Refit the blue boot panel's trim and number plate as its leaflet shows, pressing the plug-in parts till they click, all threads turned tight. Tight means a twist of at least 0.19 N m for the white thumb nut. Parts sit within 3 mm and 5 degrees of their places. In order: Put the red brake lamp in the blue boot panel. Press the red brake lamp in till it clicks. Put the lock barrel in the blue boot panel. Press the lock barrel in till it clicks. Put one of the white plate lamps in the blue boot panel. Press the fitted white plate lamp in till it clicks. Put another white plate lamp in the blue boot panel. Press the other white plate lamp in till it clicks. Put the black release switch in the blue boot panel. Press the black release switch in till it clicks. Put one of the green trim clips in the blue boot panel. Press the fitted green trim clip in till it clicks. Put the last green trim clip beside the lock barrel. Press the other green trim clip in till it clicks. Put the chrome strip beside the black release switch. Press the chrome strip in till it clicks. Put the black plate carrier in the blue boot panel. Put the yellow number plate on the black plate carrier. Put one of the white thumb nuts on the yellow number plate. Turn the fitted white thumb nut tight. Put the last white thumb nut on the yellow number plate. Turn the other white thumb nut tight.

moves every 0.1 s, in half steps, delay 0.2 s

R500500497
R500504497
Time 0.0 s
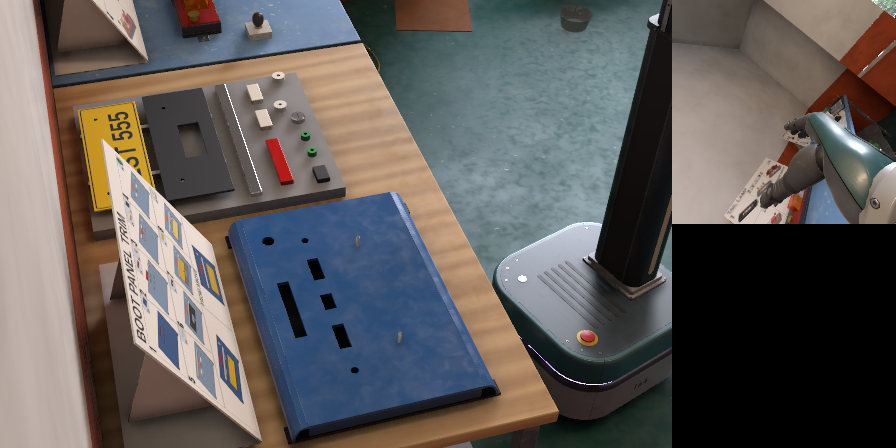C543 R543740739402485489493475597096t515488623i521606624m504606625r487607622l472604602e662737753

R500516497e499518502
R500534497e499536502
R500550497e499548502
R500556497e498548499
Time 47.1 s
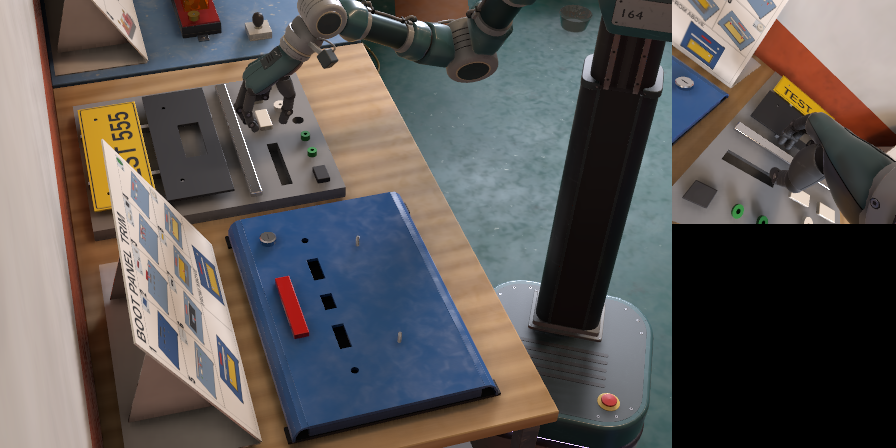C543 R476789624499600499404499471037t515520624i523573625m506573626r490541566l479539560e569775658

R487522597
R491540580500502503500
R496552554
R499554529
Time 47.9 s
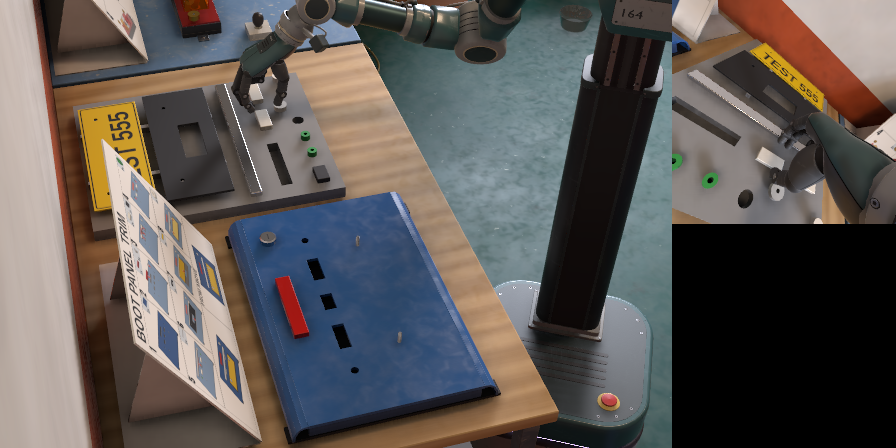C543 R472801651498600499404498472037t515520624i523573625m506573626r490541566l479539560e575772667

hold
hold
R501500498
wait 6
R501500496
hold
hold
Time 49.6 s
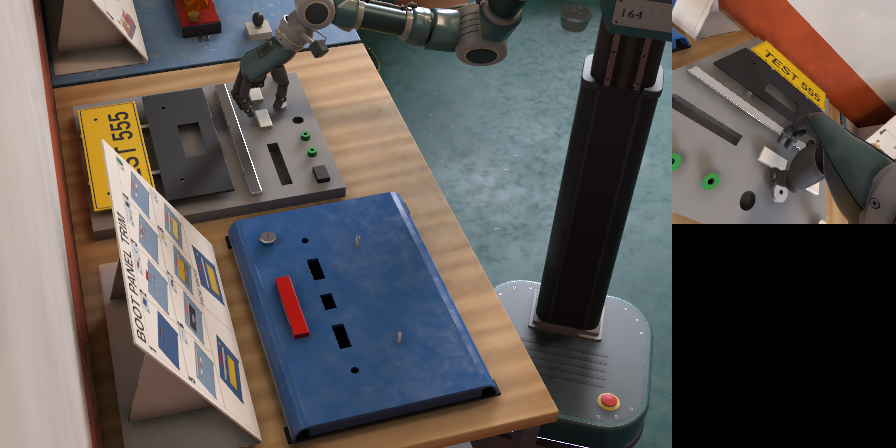C543 R472803650498600500404498472037t515520624i523573625m506573626r490541566l479539560e576773667

R501524498
R502518497
hold
hold
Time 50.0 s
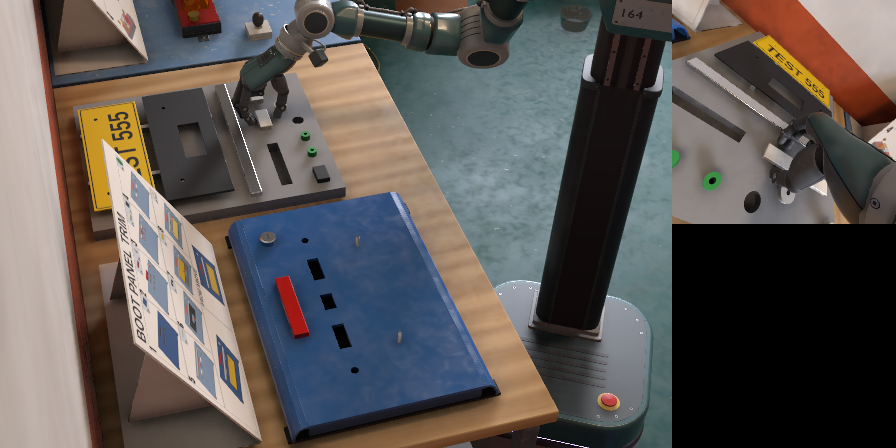C543 R472808651498600499404498472037t515520624i523573625m506573626r490541566l479539560e577774665

R501504498
Rm500501499
hold
Rt501505500i500495500m500495500
Rm500496500
R503504500500500500500i500495500m500496500
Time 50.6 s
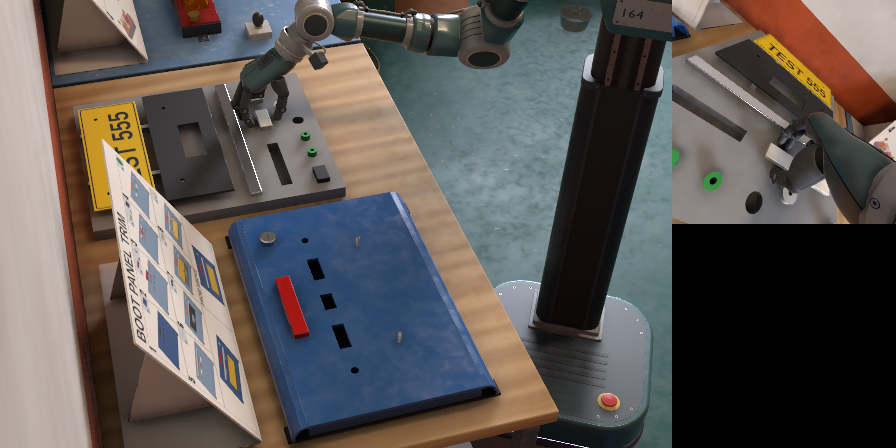C543 R472809650499600500404498472037t514520624i523572625m506572625r490541566l479539560e576774665

Rt500506500i500495500m500495500
Ri500495500
Rt500506500i500495500m500495500
Rt500507500i500495500m500495500
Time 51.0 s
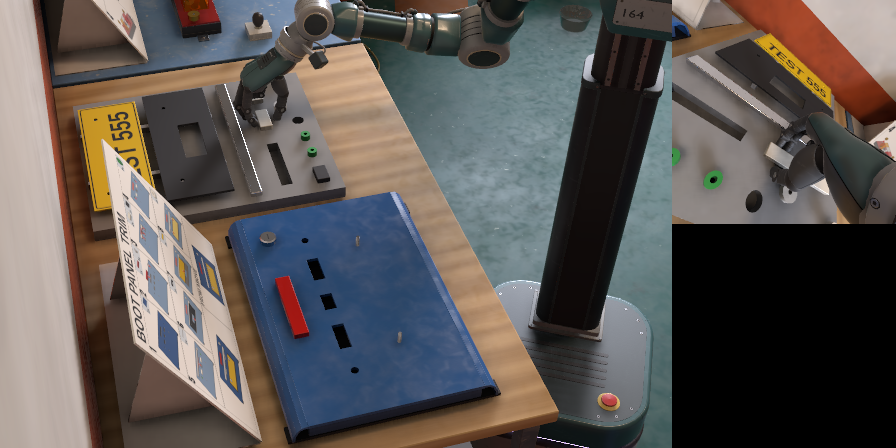C543 R472809651499600500404499472029t515522625i523566625m506567625r490541566l479539560e576774665

Rt500508499i501500500m500495500
Rt500508499m500501500
Rt500505499m500501499
Rt501506499i499495499m500496499r500500499
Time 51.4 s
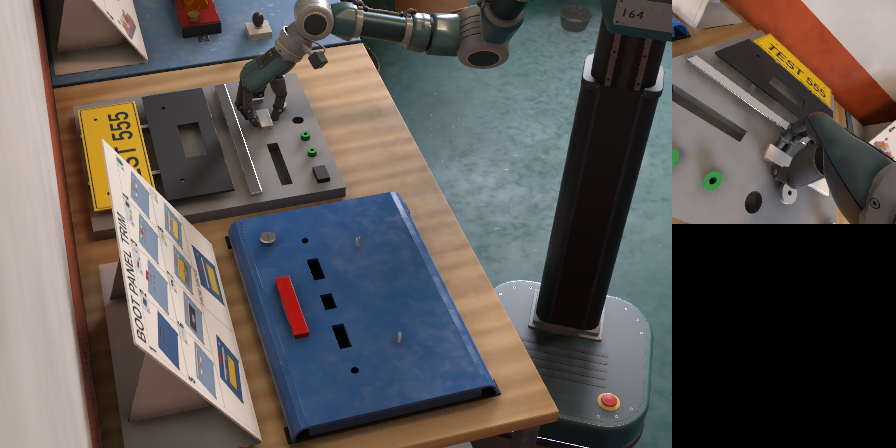C543 R471809650499600500404499472022t515526625i524563626m506563626r490541566l479539560e576773665

Rt501510498i499493499m500493498r500500497l501500498
Rt501512497i499492498m499493498
Ri499494498r500500497l501500497
Rr500500497l501500497
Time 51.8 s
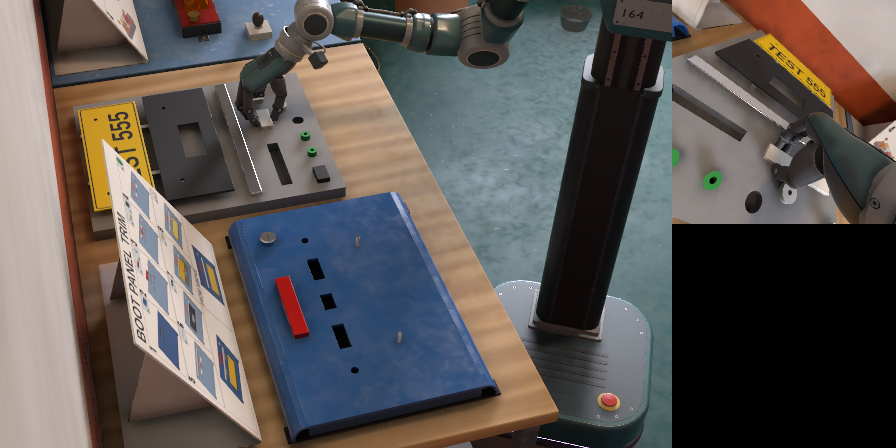C543 R472809650499600500404499472020t515527625i524562626m507562625r490541565l479539559e576774665

Rr500500497
Rr500500497l500500498
Rr500500497l500500498
hold
R501502498r500501497l500501498
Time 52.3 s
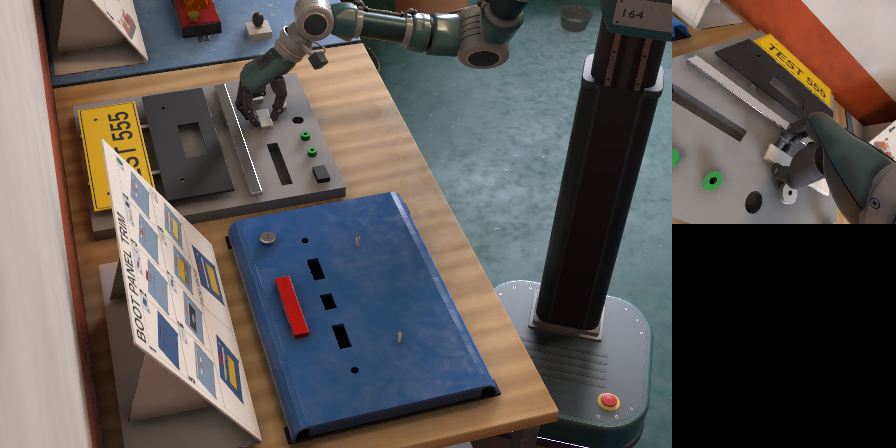C543 R472809650499600500404499472020t515527625i524562625m506562625r490540560l479539555e576774665

R501496498
R501488498
R503476500r499501499l500501499
R504464498
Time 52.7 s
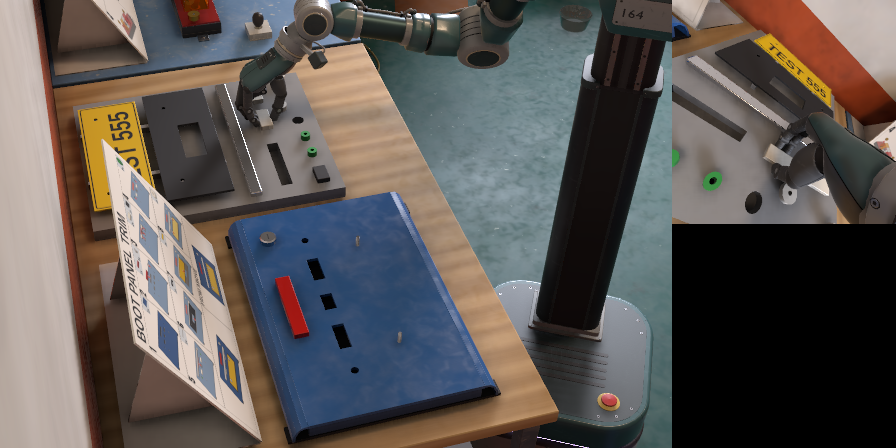C543 R471809650499600500404499472020t515527625i524562625m506562625r490541557l479540552e576774665

R504450495
R503438485r500501499l500501499
R510440458
R520450428
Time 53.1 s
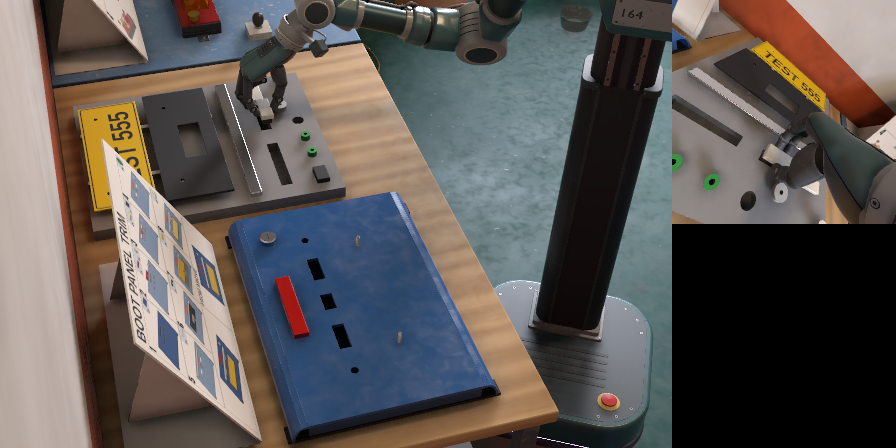C543 R472799649498600499404498472020t515527625i524562625m506562625r490542556l478541551e575772667

R529470402
R532488390
R533498386
R532500385
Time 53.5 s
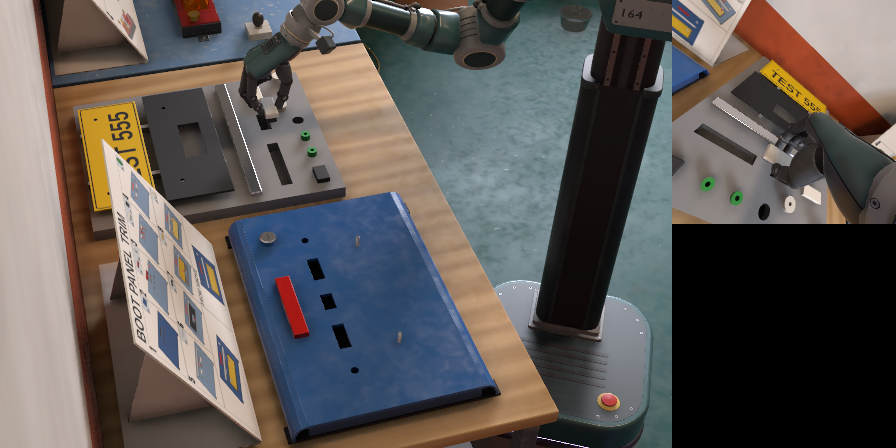C543 R476793635498600500404498472020t515527625i524562625m506562625r490543556l478542551e574774665

R533500386
R533500386
R533500386
R532498387498498499500
